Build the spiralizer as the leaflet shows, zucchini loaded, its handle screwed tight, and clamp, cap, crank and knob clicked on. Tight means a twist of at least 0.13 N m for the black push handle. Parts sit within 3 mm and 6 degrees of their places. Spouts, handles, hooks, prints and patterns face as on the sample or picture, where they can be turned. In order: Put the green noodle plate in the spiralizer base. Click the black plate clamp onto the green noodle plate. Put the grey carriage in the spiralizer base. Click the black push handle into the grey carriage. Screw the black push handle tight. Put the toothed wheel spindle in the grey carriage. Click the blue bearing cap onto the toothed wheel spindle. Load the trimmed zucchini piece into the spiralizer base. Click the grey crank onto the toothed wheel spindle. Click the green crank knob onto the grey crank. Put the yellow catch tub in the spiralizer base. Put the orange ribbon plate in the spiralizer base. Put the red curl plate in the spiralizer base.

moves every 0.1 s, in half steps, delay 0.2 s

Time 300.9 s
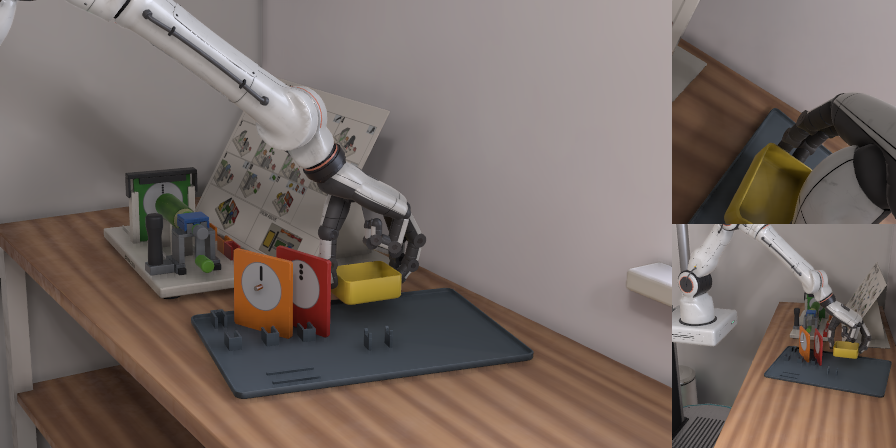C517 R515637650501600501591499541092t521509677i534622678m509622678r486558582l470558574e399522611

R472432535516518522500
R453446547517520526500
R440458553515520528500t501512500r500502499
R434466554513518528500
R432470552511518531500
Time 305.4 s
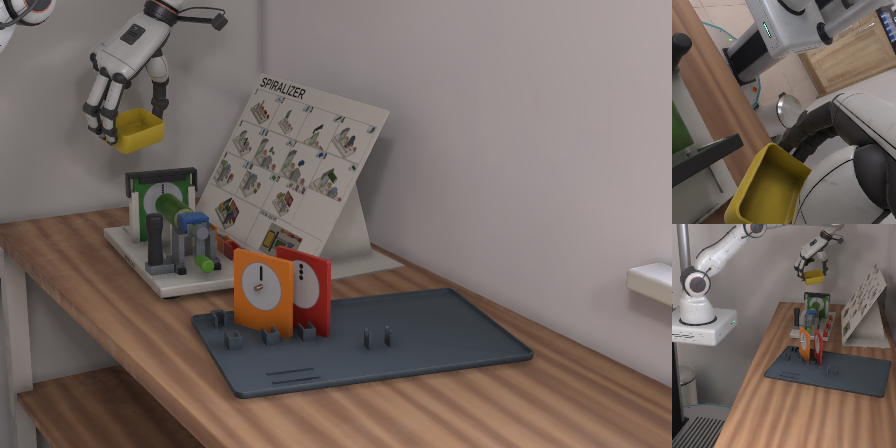C517 R409602740493596527432515428092t522509677i534622678m509622678r486561579l469559572e382537659

R496558523483528497500
R509578517485526496500
R521588506486522498500
R531588493488518500500
R534578486492512501500
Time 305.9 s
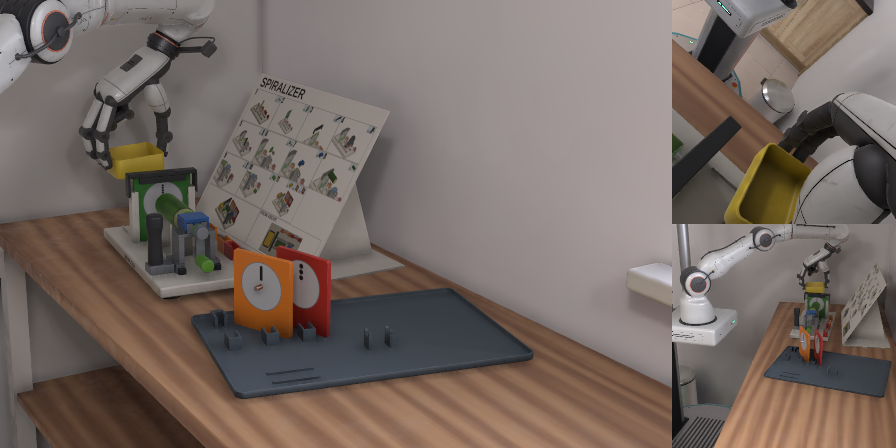C517 R410622746501600508414505449092t522509677i534622678m509622678r486561579l469559572e386556671

R528556483496506501500
R522540486498502500500
R516526489498502500500
R514524487
R509512492500500500500
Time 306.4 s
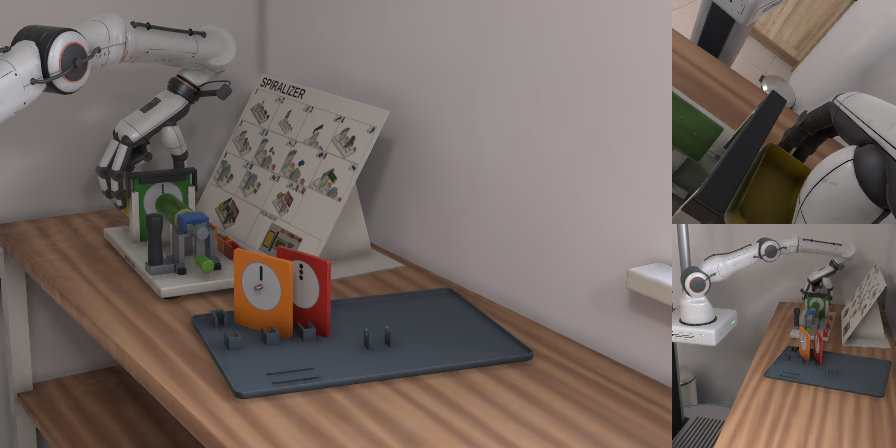C517 R416636743501600502411501455092t522509677i534622678m509622678r486561579l469559572e391564672

R501500496
hold
Rt499512500i499494500m500493500
hold
hold
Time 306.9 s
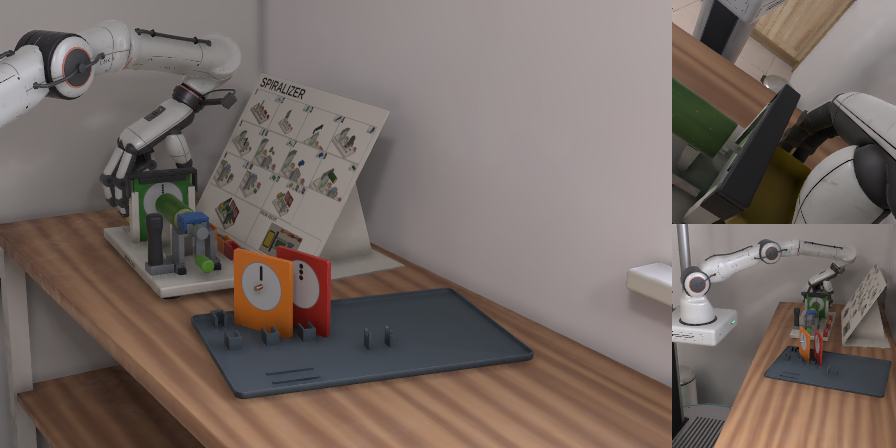C517 R418639742500600501411501455092t522509677i534622678m509622678r486561579l469559572e392566672

R499498496
R499498494
hold
R499496496
hold
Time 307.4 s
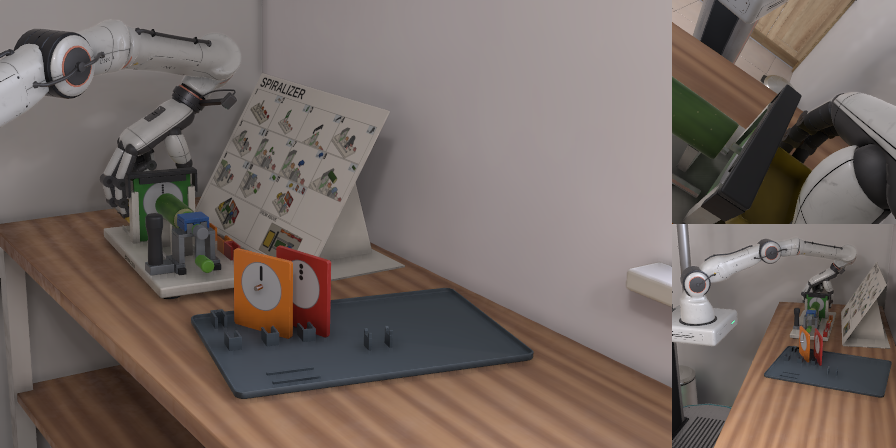C517 R418639742500600501411501455092t521509677i533622678m509622678r486561579l469559572e392565672

hold
R499504496500500498500
R499510496
R500512498502500498500
R500512498
R497510496
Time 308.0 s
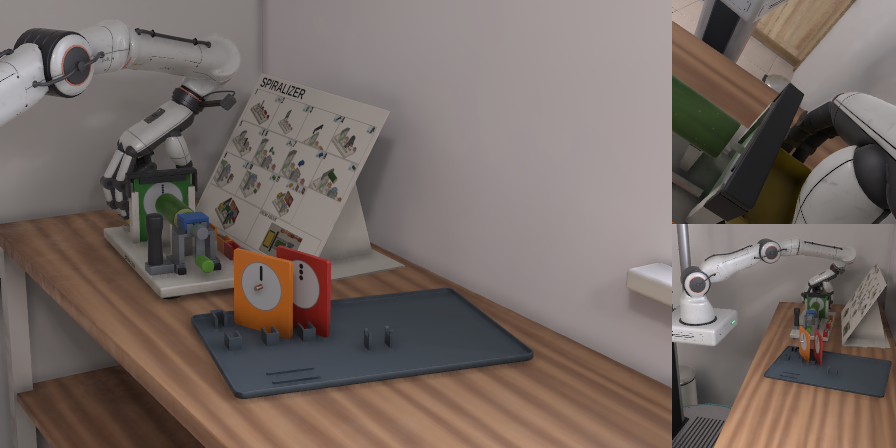C517 R418641741501600501411501455092t521509677i533622678m509622678r486561579l469559572e392565672

R497512496
hold
hold
Rt501509500i500496500m500495499
Rt500503500i500499500m500498500
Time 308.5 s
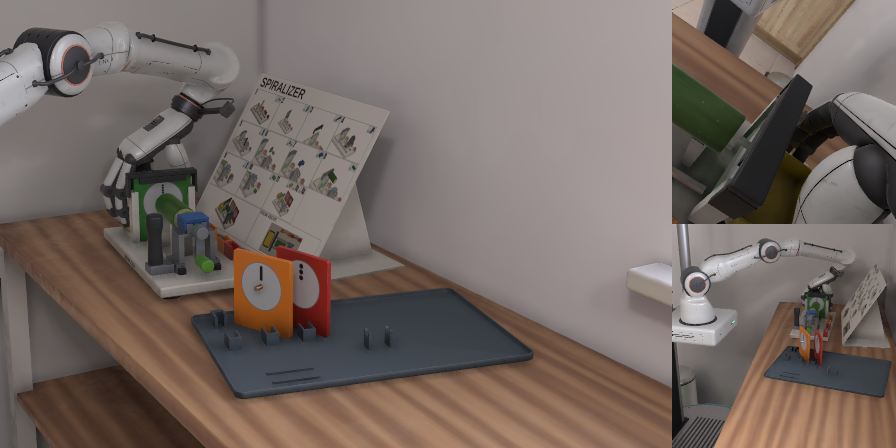C517 R418644742502600502411502455092t521509677i533622678m509622678r486561579l469559572e392565672

Rt500499500i500501500m500501500
Rt500499500i500501500
Rt500499500i500502500m500502500
Rt500498500i500503500m500503500
R500498498t500495500i500506500m500507500r500499502l500499502
Rt500496500
Rt500498500r500497508l500499506
Rr500498505l502496506
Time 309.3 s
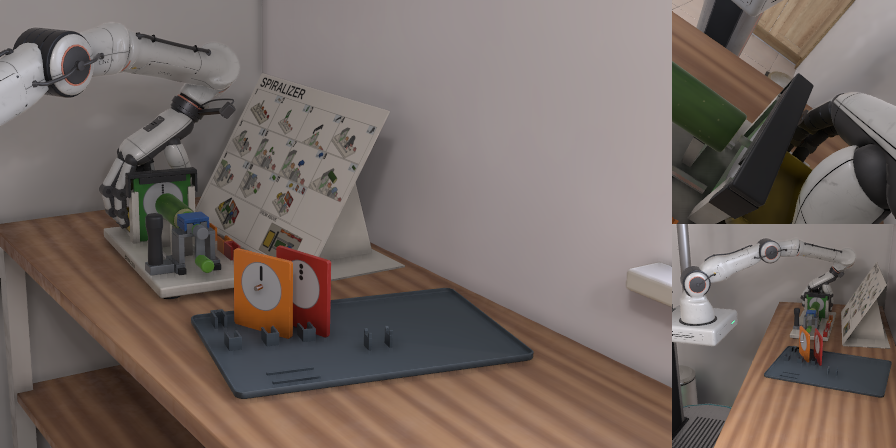C517 R418644742502600502411502455103t521504677i534628678m509628678r486560581l469559573e392565672

R499496496r500496506l501498507
R499484496r500498505l501499506
R500470498
R500464498r500500503
R497470496r500501502l500500501
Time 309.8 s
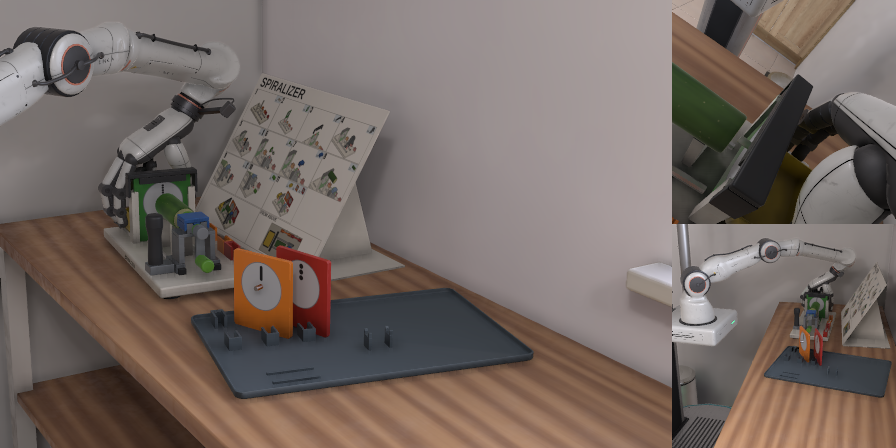C517 R418642742502600502411503455106t521503677i534629678m509630678r486556590l470556583e392564672

R497484496r500501502
hold
hold
hold
R491482495t500503500i500497500m500497500
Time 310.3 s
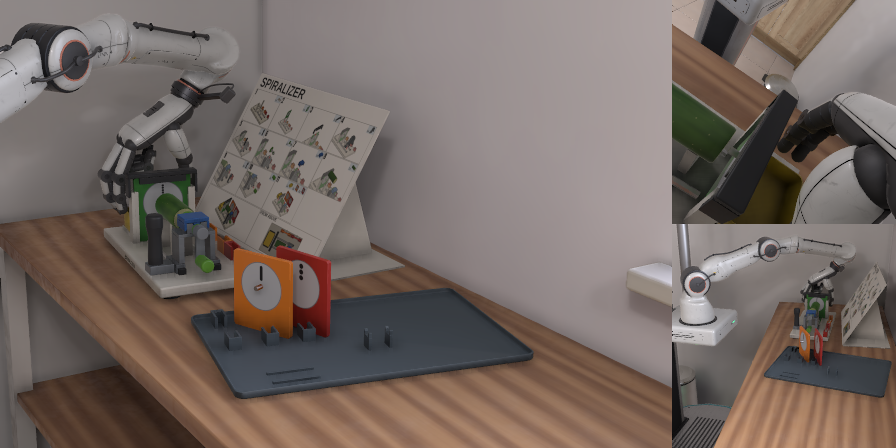C517 R418637742502600502411502455106t521503677i534629678m509630678r486557593l469556584e391563672

R483466493t500509500i500492500m500492500
R476450488502498498500t500512500i500488500m500488500
R473440482502496498500t500512500i500488500m500488500
R477424470501494496500t500511500i500488500m500488500
R486414454501492496500t500510500i500488500m500488500
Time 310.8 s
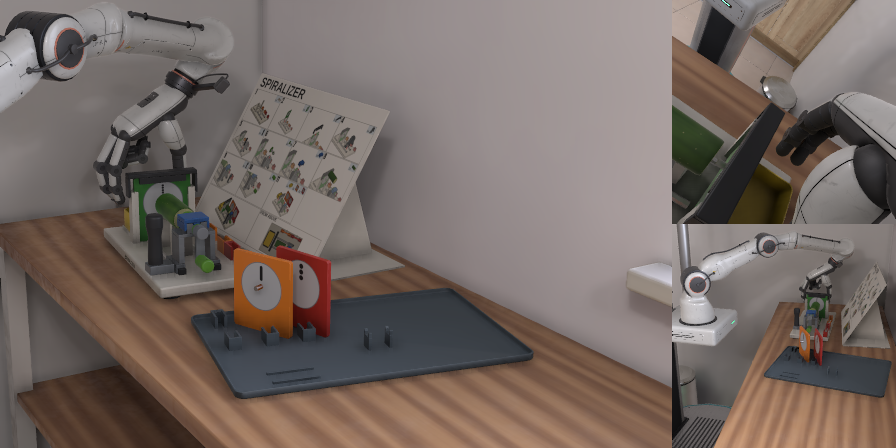C517 R415631741503600502411503455089t521511677i534621678m509622678r486557593l469556584e389557670

R503422437501488496500t500510500i500488500m500488500
R523438423502488498500t500509500i500488500m500488500
R540454414500486498500t500509500i500488500m500488500
R550470410498486498500t500510500i500488500m500487500
R552484410498488498500t500510500i500494500m500489500
